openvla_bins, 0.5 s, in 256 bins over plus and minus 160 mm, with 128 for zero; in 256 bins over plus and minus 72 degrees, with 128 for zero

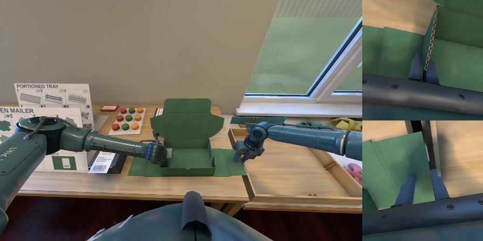R 289 196 631, -13 75 65, 99 10 8, 30. L -88 169 643, 2 27 96, 100 1 -2, 3. Base. Camera 576, 0 -75 -66

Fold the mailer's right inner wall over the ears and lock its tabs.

119 113 115 128 128 128 69 128 128 128 128 128 128 9 128 128 128
